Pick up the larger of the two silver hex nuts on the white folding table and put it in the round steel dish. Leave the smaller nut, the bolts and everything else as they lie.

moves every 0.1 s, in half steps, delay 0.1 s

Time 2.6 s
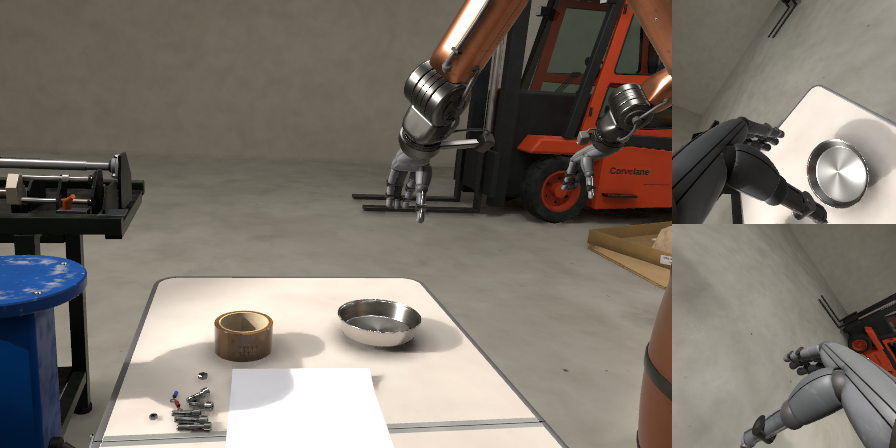C514 R638553567500600500484500599081t513490603i518589604m503590605r489590602e697468502 L534551480501600500515500401081t513510603i518411604m503411605r489410602e571445426

hold
Lm500501500
Li498500500m500516499r500509501
Li496500500m500537488r500536496
Li496500500m501547468r502554473
Li497500500m502536463r502544457
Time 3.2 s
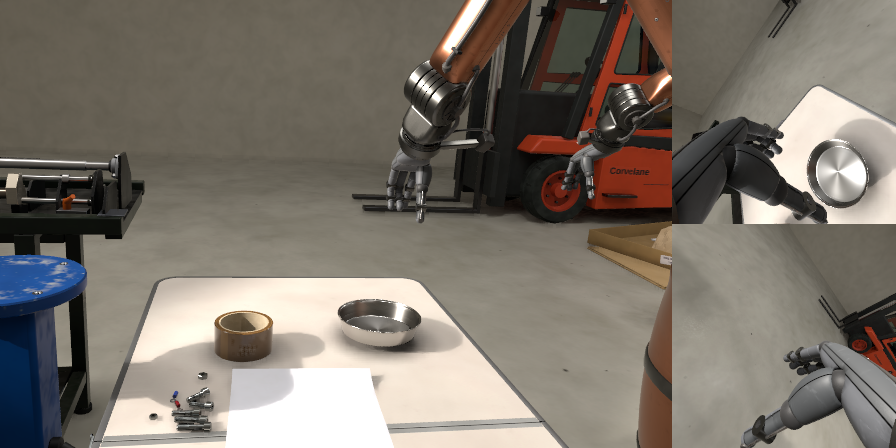C514 R638553567500600500484500599081t513490603i518589604m503590605r489590602e697468502 L534551479501600500515500401074t513510603i515411604m503438599r489434602e571445426

Lm501516473r502521462
Lm501504488
Lm500501494
Lt500499500i500501500m500500496r500499495
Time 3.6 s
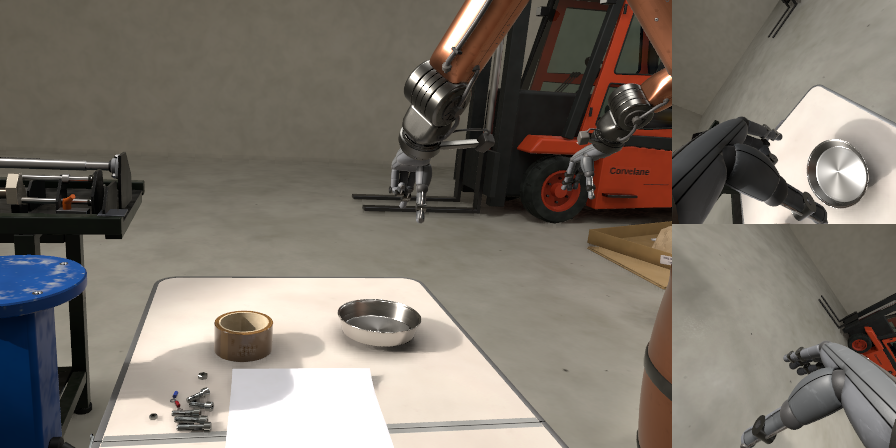C514 R638553567500600500484500599081t513490603i518589604m503590605r489590602e697468502 L534551479501600500515500401061t513511603i513411604m505463566r491467560e571445426

L493502497500498500500t500492501i499509500m500500497
L481506494500494500500t500488496i500513494
L464510491500492503500t500485490i500515488
L452514488500490503500t500487487i501511488
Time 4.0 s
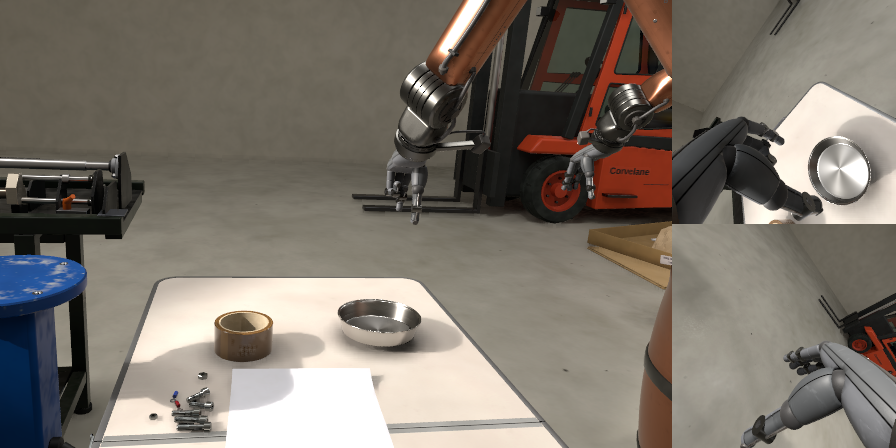C514 R638553567500600500484500599081t513490603i518589604m503590605r489590602e697468502 L531552479500600500518500402045t513500603i513424602m505463562r491466555e570446426

L438522483500488503500t500490490i500510493
L424526481500488503500t501489495i501510498
L415530478500486503500t501490498
L412534477498486504500t501495499i501506499
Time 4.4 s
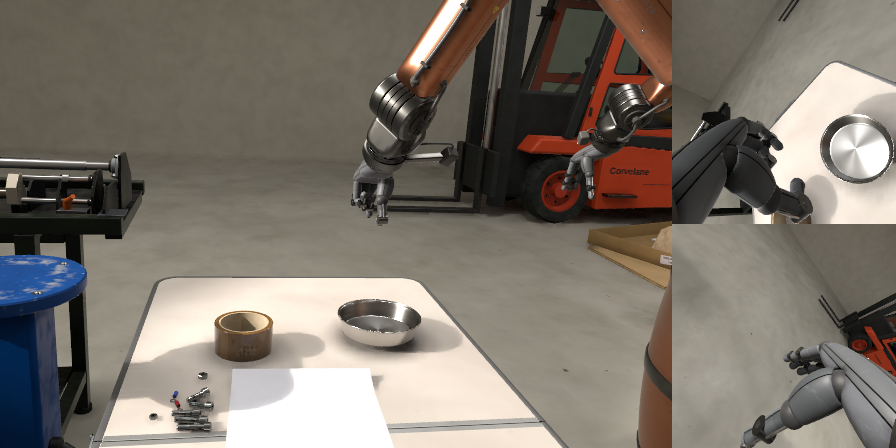C514 R638553567500600500484500599081t513490603i518589604m503590605r489590602e697468502 L516557475498600499526500404023t514486591i514437592m505463562r491466555e564451428

L411538476498484504500
L410538478498484504500
L413540479501484504500i500501500
L416542479501484504500
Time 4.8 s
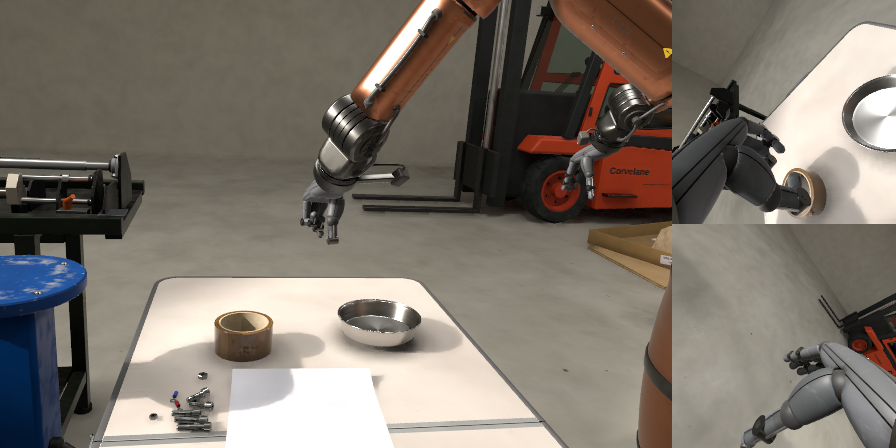C514 R638553567500600500484500599081t513490603i518589604m503590605r489590602e697468502 L496566471497600498537499407018t514483590i514441591m505463562r491466555e554462430

L415548478499484506500t500499500
L416550479499486506500i500502500
L419554480498486504500t500495499i501506498m500500498r500500499
L424558481498486504500t500498500i500502500m501500500r501500500
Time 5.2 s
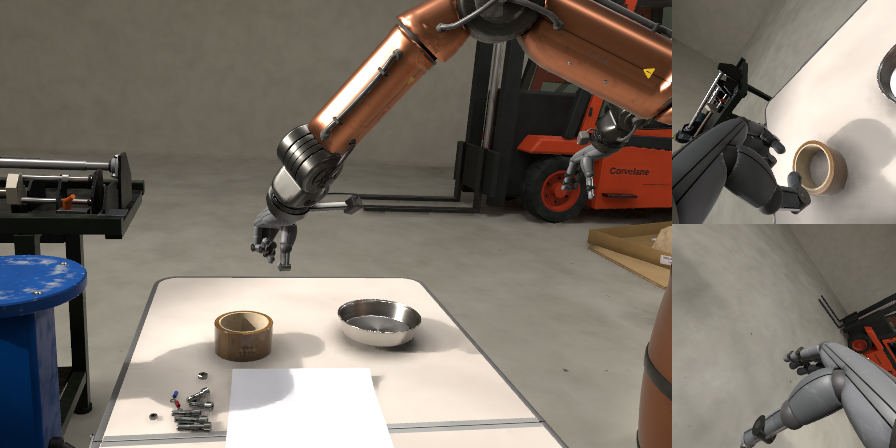C514 R638553567500600500484500599081t513490603i518589604m503590605r489590602e697468502 L478577466494600497548500412016t514482590i514443591m505463562r491466555e546476432

L432558485501486504500i500498500m500500501
L443554487501488504500i499496501m500500501r500500501
L456546490500490503500
L468536493500492503500
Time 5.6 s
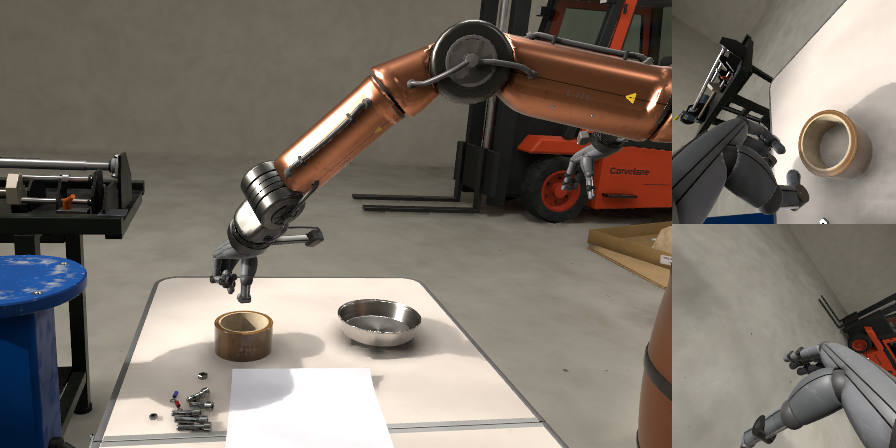C514 R638553567500600500484500599081t513490603i518589604m503590605r489590602e697468502 L464589462493600495556500417015t514480590i514442591m505463562r492466555e540495434

L480522497500494503500
L492508496
hold
L500498500
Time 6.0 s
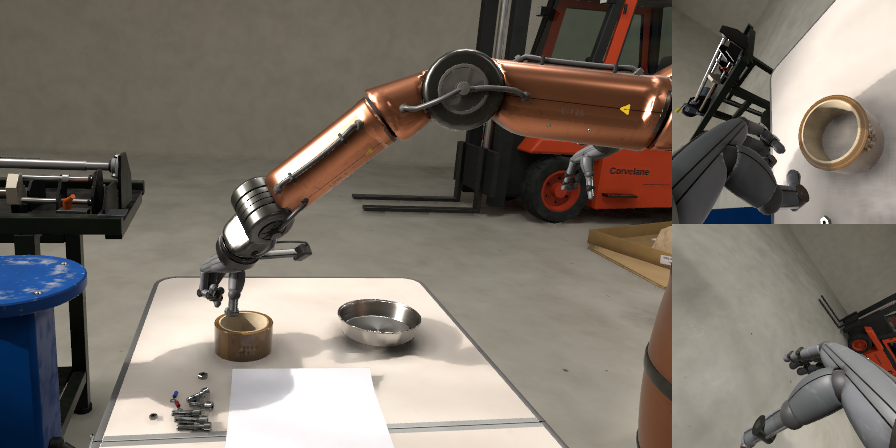C514 R638553567500600500484500599081t513490603i518589604m503590605r489590602e697468502 L461593461492600495559500419015t514480590i514442591m505463562r492466556e538503435

hold
L498506487
L494514465
L490526448
L489534441501498502500
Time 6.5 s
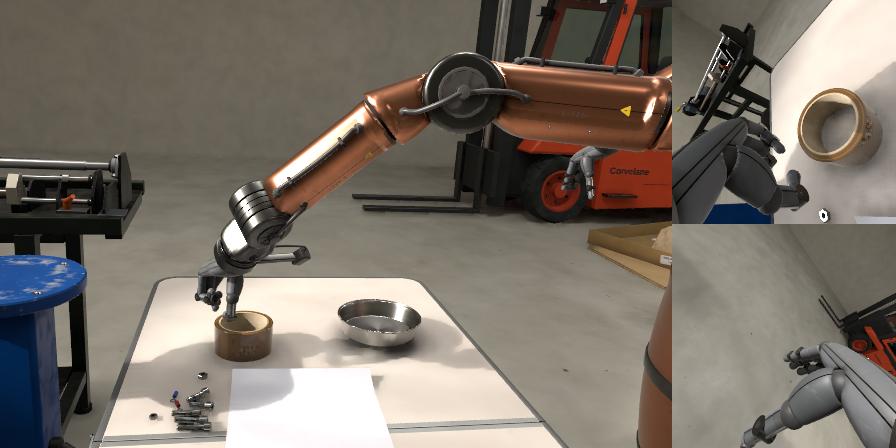C514 R638553567500600500484500599081t513490603i518589604m503590605r489590602e697468502 L460595458492600494559500419015t514480590i514442591m505463562r492466556e538505433

L491538450
L493536463
L496524481
hold
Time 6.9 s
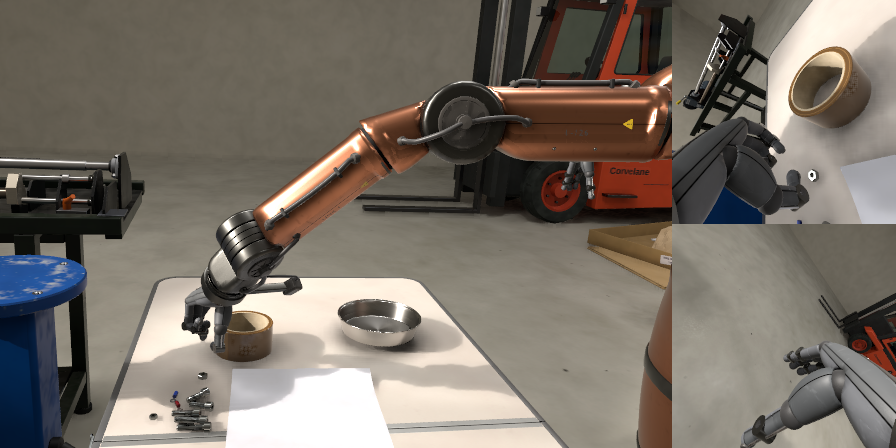C514 R638553567500600500484500599081t513490603i518589604m503590605r489590602e697468502 L458603448491599495559501419015t514480590i514442591m505463562r492466556e537513427

L499500498
hold
hold
L500508500498500501500
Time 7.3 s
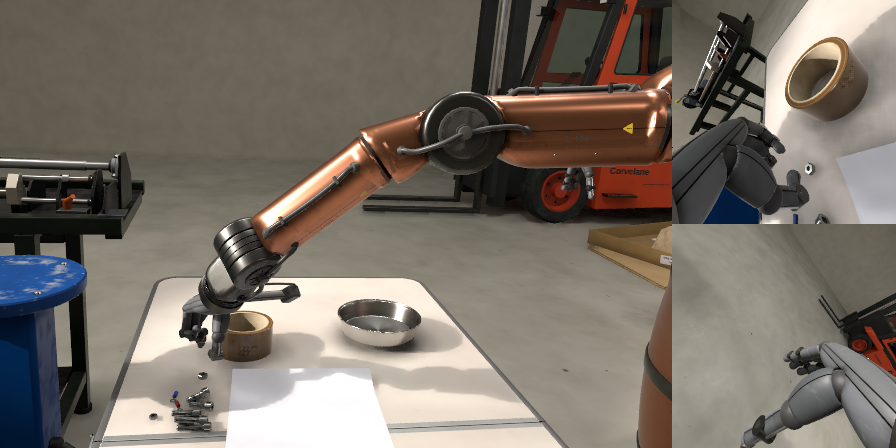C514 R638553567500600500484500599081t513490603i518589604m503590605r489590602e697468502 L457604447491599495559501420015t514480590i514442591m505463562r492466556e537515426

L499522498497502502500
L499532498497502502500
L498532497497502502500
L498528497
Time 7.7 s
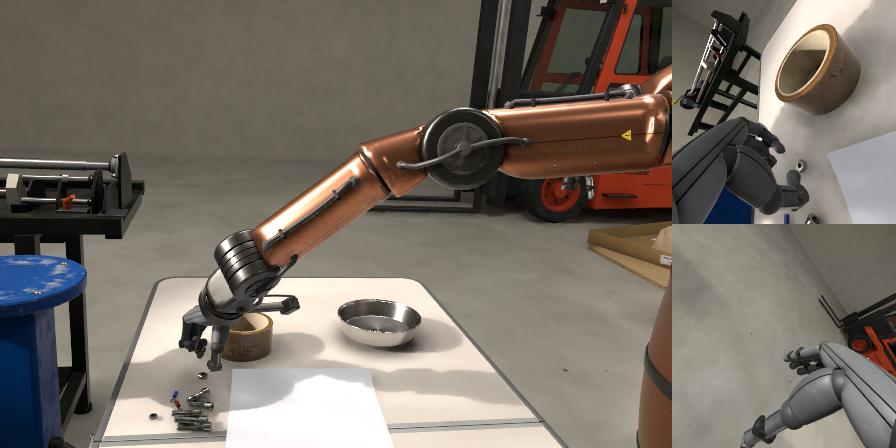C514 R638553567500600500484500599081t513490603i518589604m503590605r489590602e697468502 L457609446490599493558500419015t514480590i514442591m505463562r492466556e537520426

L498524497498500501500
L498518497
L499512498
L500508500
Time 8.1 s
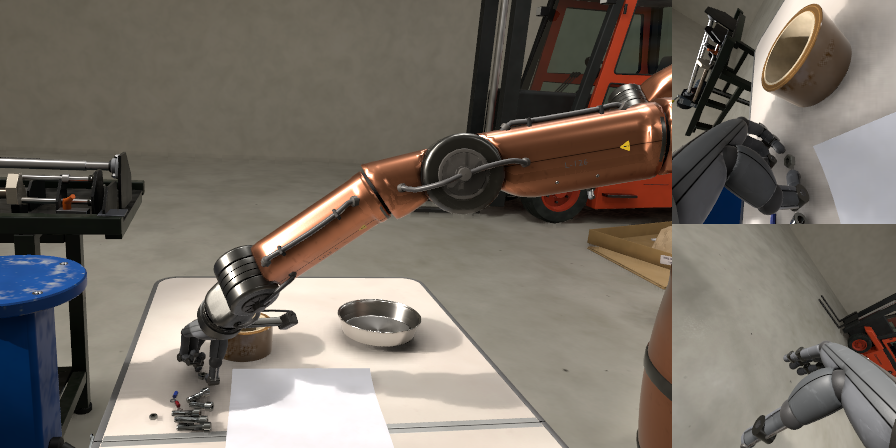C514 R638553567500600500484500599081t513490603i518589604m503590605r489590602e697468502 L456614446489599492558500419015t514480590i514442591m505463562r492466556e538527426

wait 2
Lt500499500i500500501
Lt500495500i500504501
hold
Li500505500
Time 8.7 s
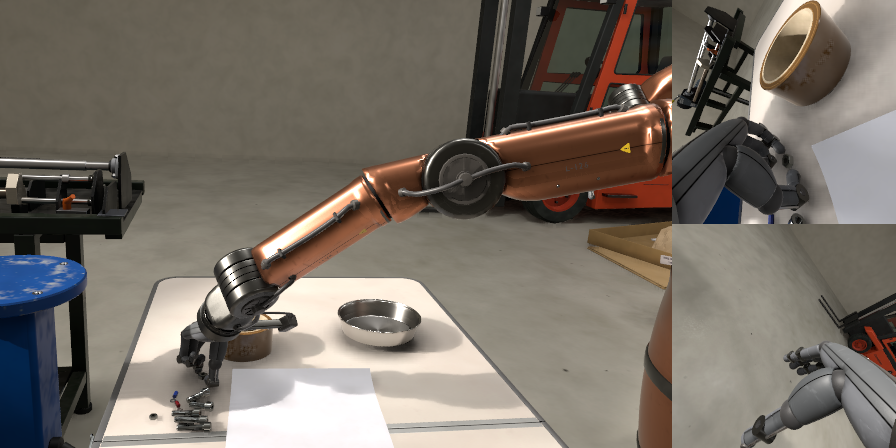C514 R638553567500600500484500599081t513490603i518589604m503590605r489590602e697468502 L456614446489599492558500419013t514479590i514443591m505463562r492466556e539529426

Lt500498500i500505500
Li500505500
Lt500503500i500504501
Li500504501
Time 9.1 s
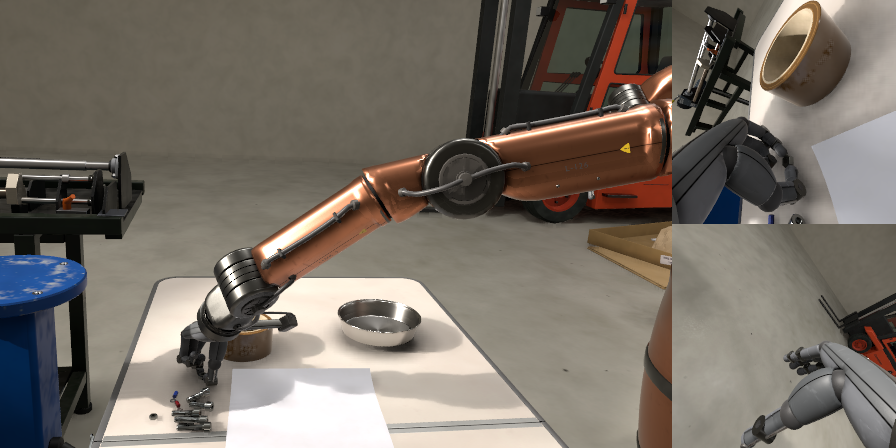C514 R638553567500600500484500599081t513490603i518589604m503590605r489590602e697468502 L456614446489599492558500419006t514474590i515449591m505463562r492466556e539529426

Li500504501
Li500505500
Lt500501500i501505500
Li501505500
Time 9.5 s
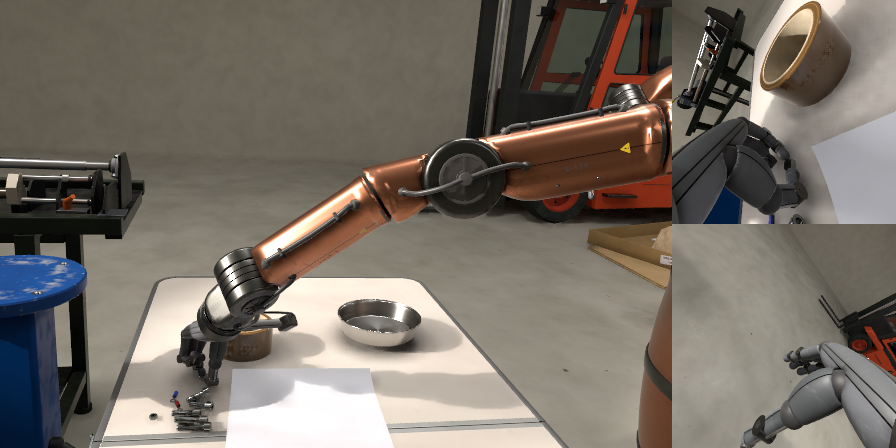C514 R638553567500600500484500599081t513490603i518589604m503590605r489590602e697468502 L456614446489599492558500419007t514478590i515453591m505464562r492466556e539529426

Lt500497499i500500499r500500499
Lt501494498i500501498m500500497r500500497
hold
L500496500t500496499i500503499
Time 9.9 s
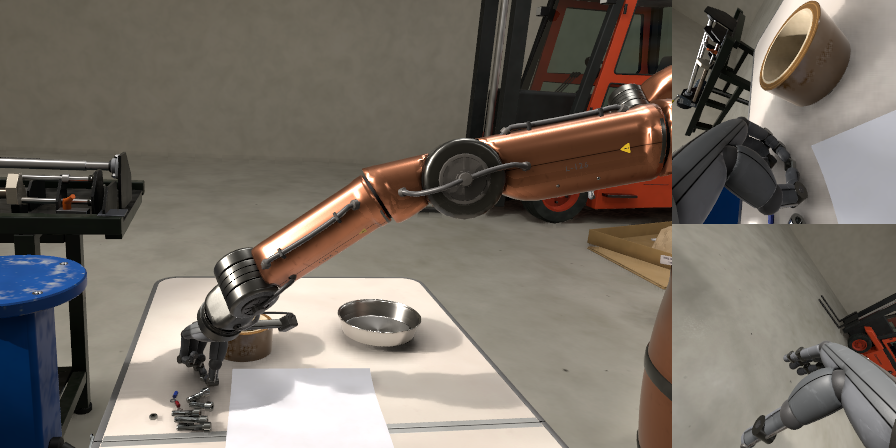C514 R638553567500600500484500599081t513490603i518589604m503590605r489590602e697468502 L456614446489599492558500419005t514476590i516454591m505463562r492466555e539529426

L500490500m500500497r500500498
L498482501t499499499i501505498r500500498
L500478500
L500476500m500500497r500500498
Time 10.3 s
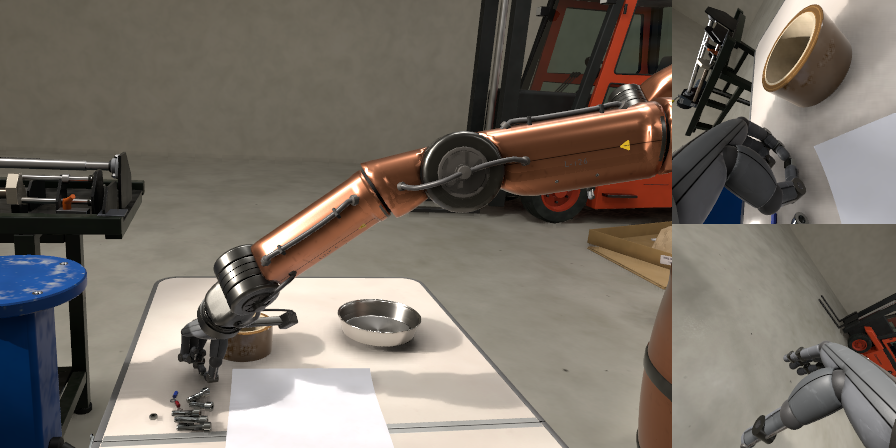C514 R638553567500600500484500599081t513490603i518589604m503590605r489590602e697468502 L456612446489599492558500419004t515475590i515453592m505463558r492466552e538526426

L499474498
L500468500
L500462500t500498499m500499499r500499498
L500470500
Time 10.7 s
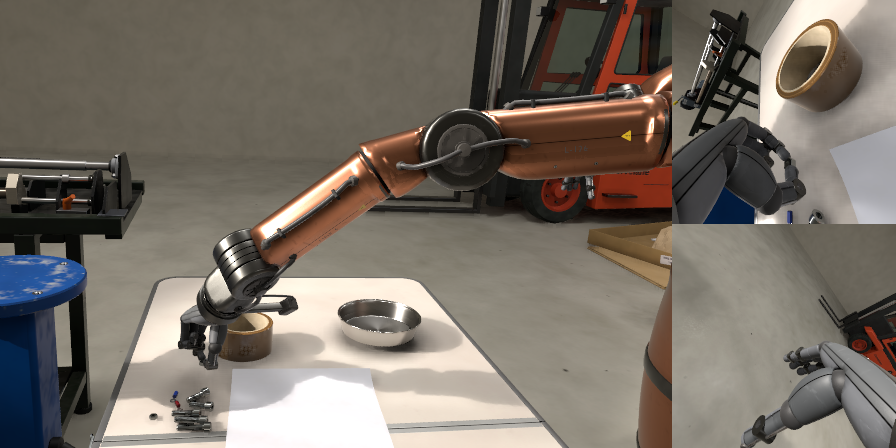C514 R638553567500600500484500599081t513490603i518589604m503590605r489590602e697468502 L456607446489599492558500419004t515475590i516453592m505463555r492466550e537519426

hold
L502498499
hold
hold
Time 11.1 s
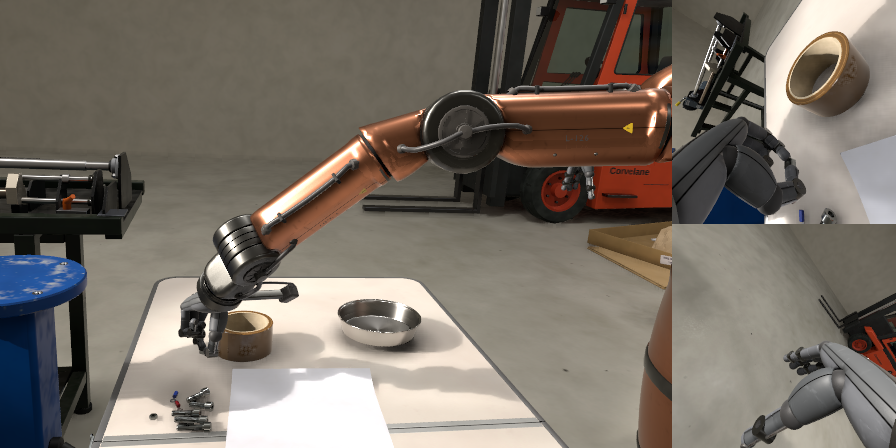C514 R638553567500600500484500599081t513490603i518589604m503590605r489590602e697468502 L456603446489599492558500419005t515475591i516453592m505462554r492465548e537515426

L505490504
Re500500500 L511476509500498497500e501462512
L525464517e502438513
L540462525502498499500e507420510
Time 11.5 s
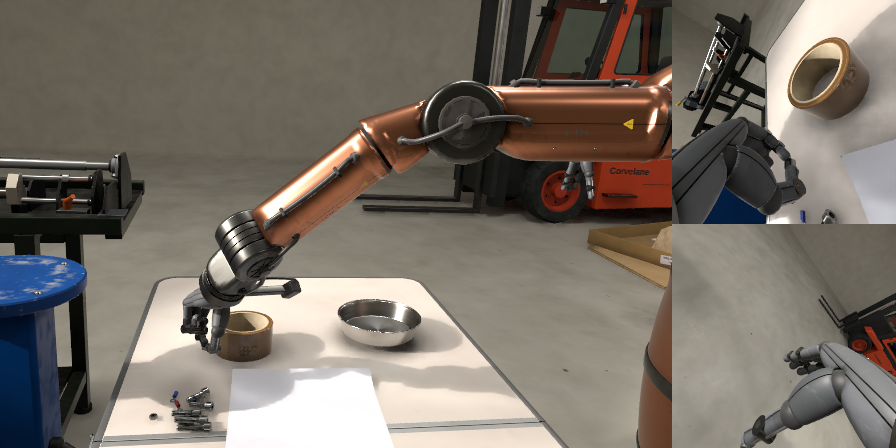C514 R638553567500600500484500599081t513490603i518589604m503590605r489590602e697468502 L458601447490599492559500419005t515475591i516453592m505462554r492465548e537511427

L557464535503496498500
L573470546502496496500
L580476553502496496500
L583484553504496495500
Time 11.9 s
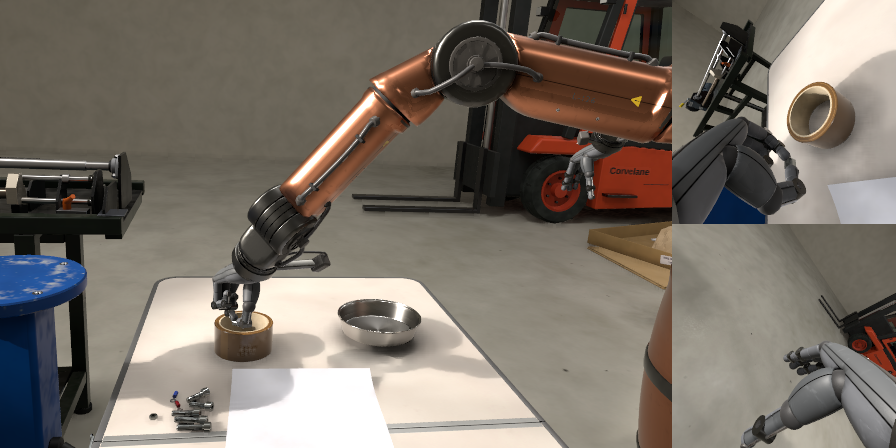C514 R638553567500600500484500599081t513490603i518589604m503590605r489590602e697468502 L469593454491599494561500421005t515475591i516453592m505462554r492465548e539493428

L578490547504496495500e511460477
L572494544501498494500e514464512
L568498542501498494500e518466556
L571500547502496496500e526466587
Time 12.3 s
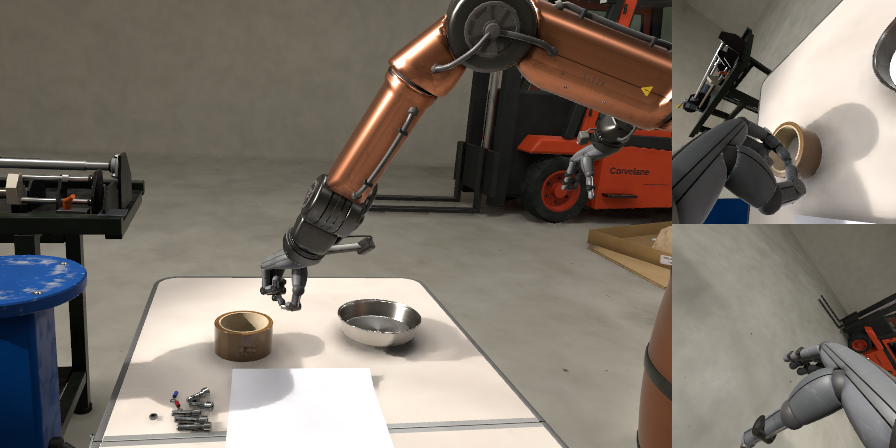C514 R638553566500600500484499599081t513490603i518589604m503590605r489590602e697468502 L486591465494600495563500422005t515475591i516453592m505462554r492465548e542483426

L576500551503496498500e535468600
L580502553503496498500e541476601
L583506553503494498500e547484602
L580508553502494496500e551492599
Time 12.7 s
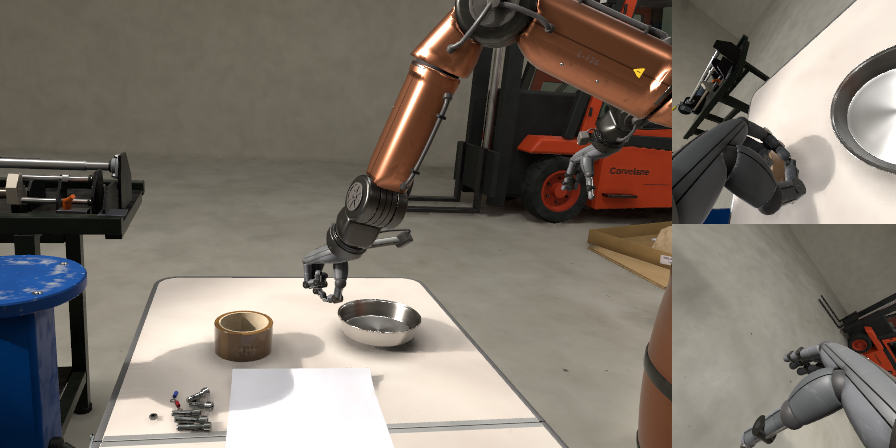C514 R638553567500600500484500599081t513490603i518589604m503590605r489590602e697468502 L502591476497600497565500424005t515475591i516453592m505462554r492465548e549476446

L579510554502496496500e557500597
L571512547e558506587
L560512538502496499500e553510573
L545510529e544512557
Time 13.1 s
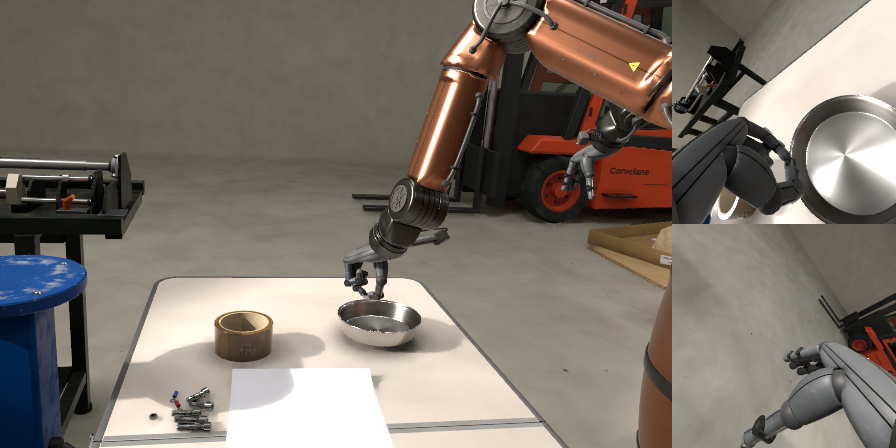C514 R638553567500600500484500599081t513490603i518589604m503590605r489590602e697468502 L519593487499600499567500426005t515475591i516453592m505462554r492465548e561476466

L532508521500498497500e536512543
L519506513e522508526
Le507504510
hold
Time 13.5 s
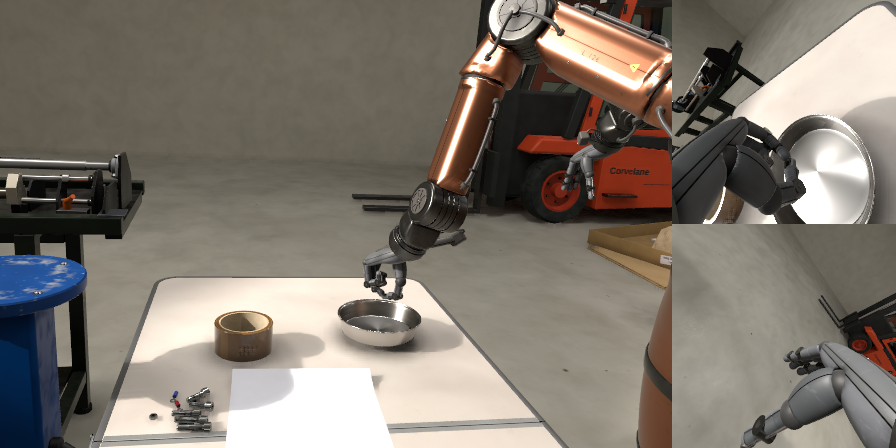C514 R638553567500600500484500599081t513490603i518589604m503590605r489590602e697468502 L526595491500600499569499428005t515475591i516453592m505462554r492465548e569478476

hold
L496514501503500500500e502520513
L493530500e506540525
L493544500t499499499i501505497e508554531
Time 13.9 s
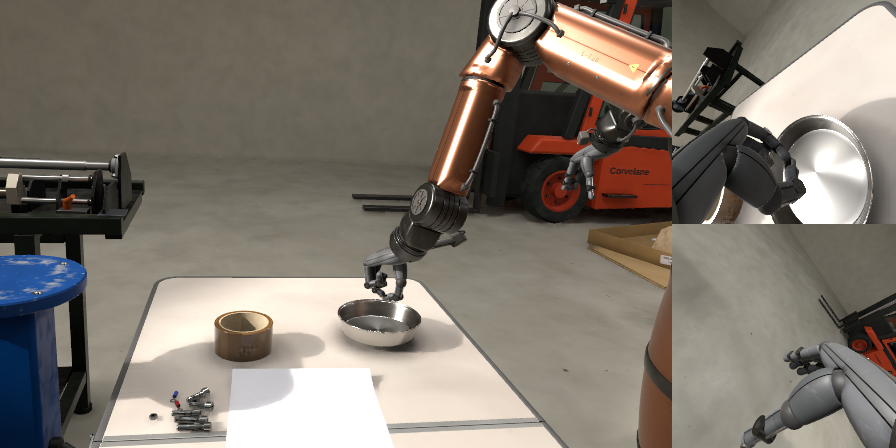C514 R638553567500600500484500599081t513490603i518589604m503590605r489590602e697468502 L526596491500600500569500428005t515475591i516453592m505462554r492465548e569480477

L493548500500498500500e508560531
L496544501
L497536500
L499526498
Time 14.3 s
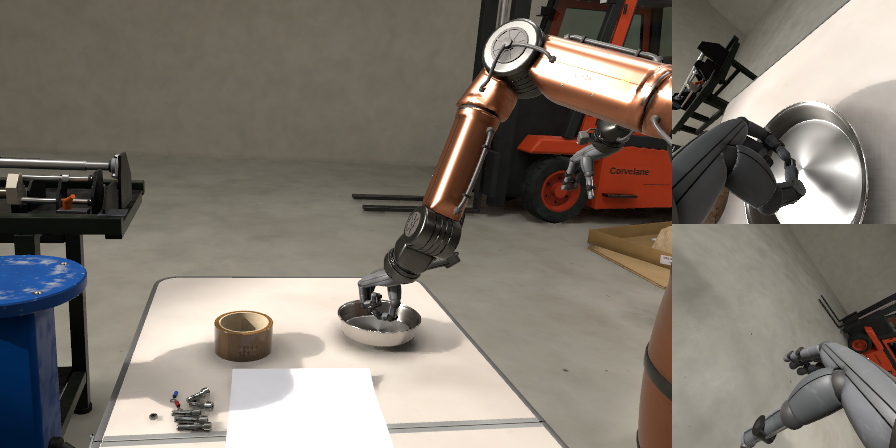C514 R638553567500600500484500599081t513490603i518589604m503590605r489590602e697468502 L525606492500600500570500428005t514475590i516453592m505462554r492465548e571491483

L500516500
hold
hold
hold
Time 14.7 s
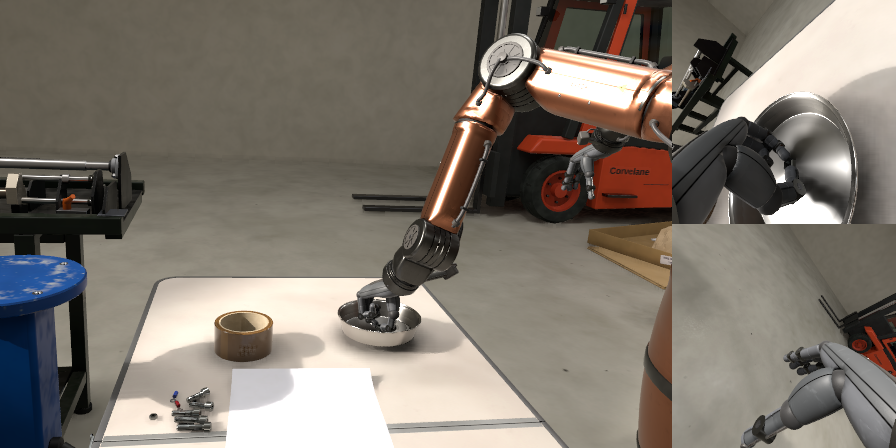C514 R638553567500600500484500599081t513490603i518589604m503590605r489590602e697468502 L525610492500600500570500428005t514475590i516454592m505462554r492465548e570495484

Li500503499
Lt500500501i500501500
Lt500502500i500498500
Lt500505500i500496500
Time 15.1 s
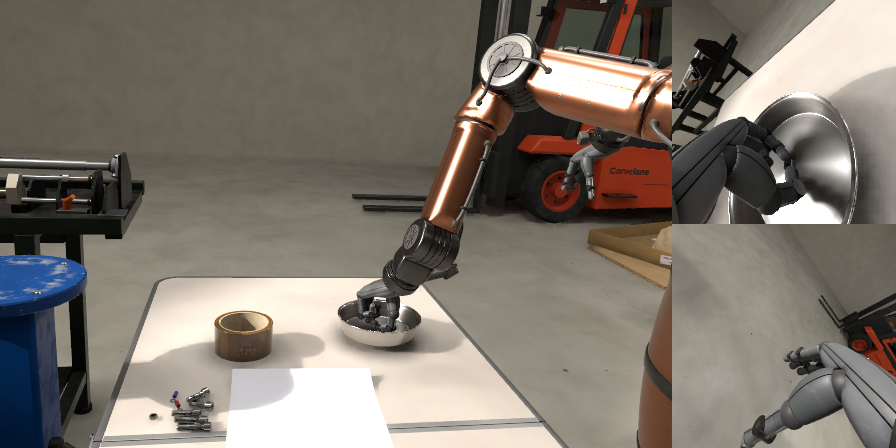C514 R638553567500600500484500599081t513490603i518589604m503590605r489590602e697468502 L525610492500600500570500428005t514475591i515453592m505462554r492465548e570495484

Lt500506500i500495499
Lt499503500i499494500m500500501r500500501
Lt500498500i499494500m500501504r500501504
Li499496500m500501506r500501505
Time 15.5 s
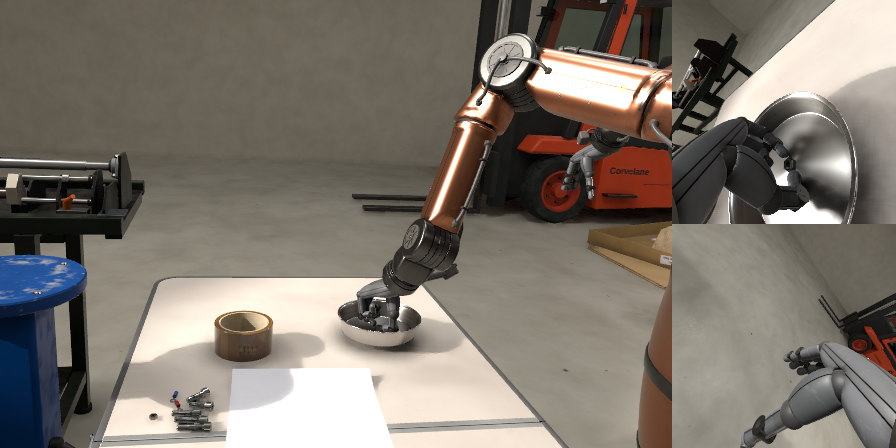C514 R638553567500600500484500599081t513490603i518589604m503590605r489590602e697468502 L525610492500600500570500428013t514481591i515448592m505462555r492465548e570495484

L499492498m500501506r500501505
L500476497
L503454498t499510501i499490500r500500502
L506438495m500500501
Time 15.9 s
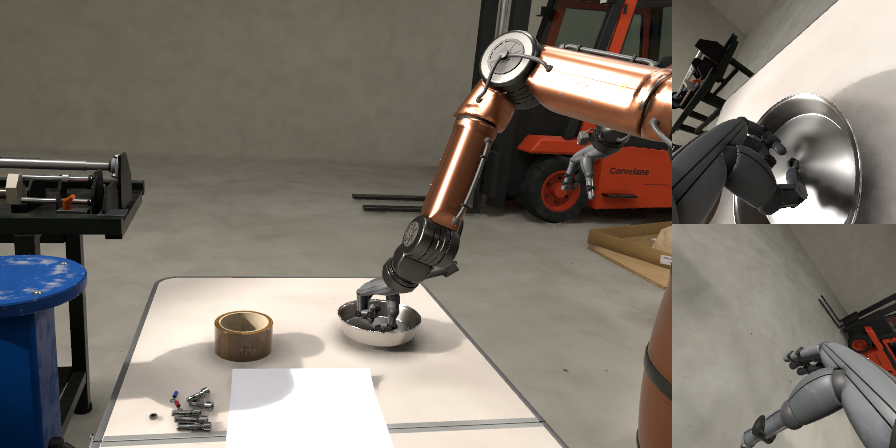C514 R638553567500600500484500599081t513490603i518589604m503590605r489590602e697468502 L524608491500600500570500428011t514478591i514444592m505464561r492466554e570493484

L513424491r500500501e514424478
L522412482t500502499e519408469
L530410473e526406464
L538416470t500500499e536418471
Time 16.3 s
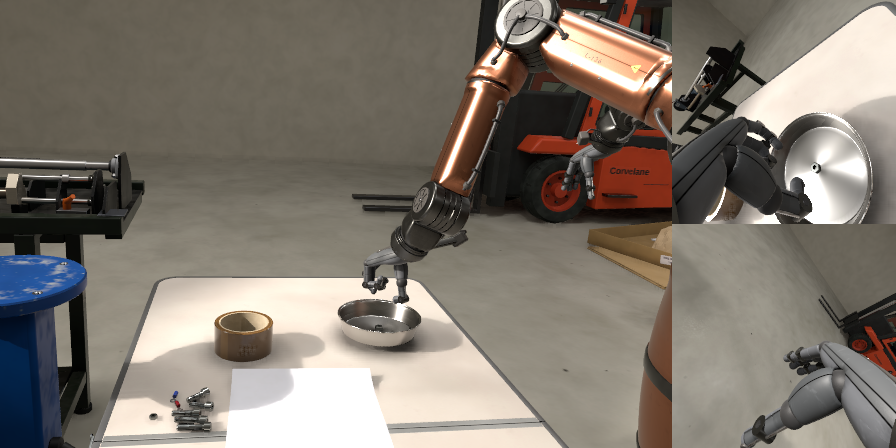C514 R638553567500600500484500599081t513490603i518589604m503590605r489590602e697468502 L527592489500600500570500428026t513487592i513435592m505464562r492466555e574477479

L538434470e542436482
L534450473e533452481
L525470480e520466483
L511488492e506484491
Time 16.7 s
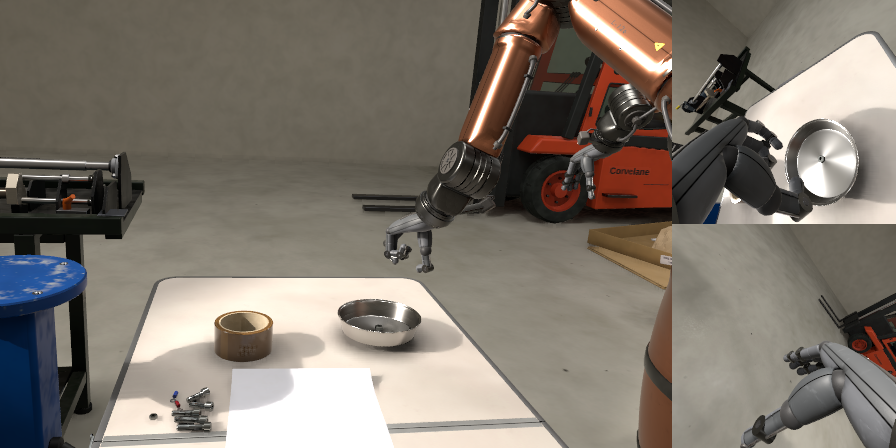C514 R638553567500600500484500599081t513490603i518589604m503590605r489590602e697468502 L535577483500600501570500428026t513487591i513434592m505464562r492466555e581462474

hold
L500500500
hold
hold
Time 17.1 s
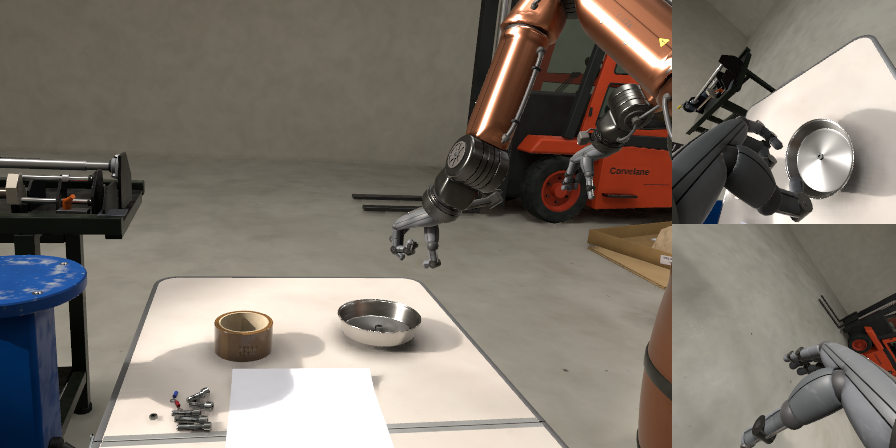C514 R638553567500600500484500599081t513490603i518589604m503590605r489590602e697468502 L537576482500600500570500428026t513487591i513434592m505464562r492466555e582461473

hold
hold
hold
hold
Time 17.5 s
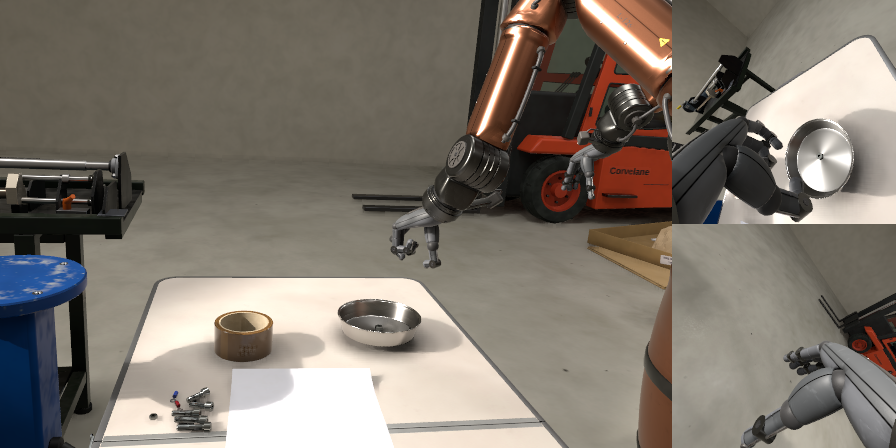C514 R638553567500600500484500599081t513490603i518589604m503590605r489590602e697468502 L537576482500600500570500428026t513487591i513434592m505464562r492466555e582460473

hold
hold
hold
hold
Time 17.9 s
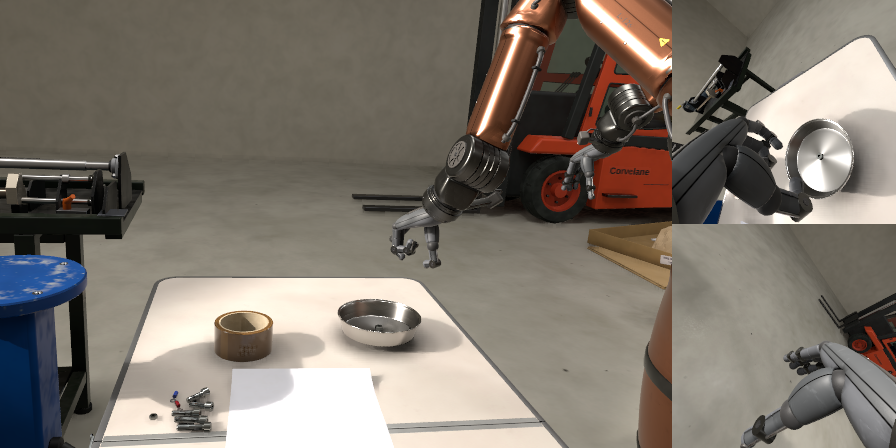C514 R638553567500600500484500599081t513490603i518589604m503590605r489590602e697468502 L537576482500600500570500428026t513487591i513434592m505464562r492466555e582460473

done
